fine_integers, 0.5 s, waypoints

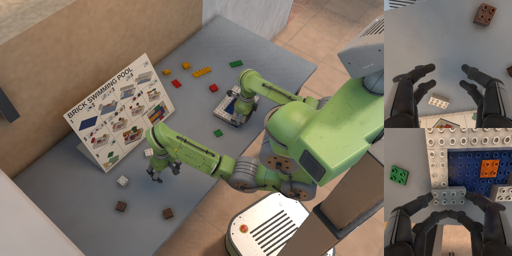R 430 6 34, 0 0 -100, 39 -92 0, 56, tips 19 -34 146, 18 38 146, -18 5 139, -18 -5 139. L 370 428 69, 0 0 -100, -9 100 0, 50, tips 19 33 146, 18 -33 146, -18 -33 146, -18 33 147. Base. Camera -191 667 1249, 48 -31 -82, -54 -84 0
43006,573,3418,30785,6184,20,5622,1851,-3390,14610,1842,3832,14628,-1842,496,13901,-1842,-478,13889,37035,42792,6947,1432,-31370,59,4984,1877,3314,14639,1842,-3270,14616,-1842,-3256,14618,-1842,3277,14677,0,0,0

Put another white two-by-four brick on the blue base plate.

42990,686,3231,30793,6191,45,4155,1849,713,12920,1842,-1984,11830,-1842,-1926,12255,-1842,1910,12344,37033,42771,6959,1429,-31378,57,5013,1877,3316,14610,1842,-3303,14621,-1842,-3290,14623,-1842,3289,14603,2,-1,0
